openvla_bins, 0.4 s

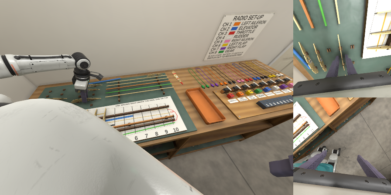R 314 168 164, 0 66 75, 83 42 -37, 128. L -389 7 618, -34 67 66, 20 73 -65, 25. Base. Head 34 49. Camera 503, 0 -66 -75

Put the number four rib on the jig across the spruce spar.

128 128 128 128 128 128 255 128 129 129 128 128 128 0 128 128 128 128 128
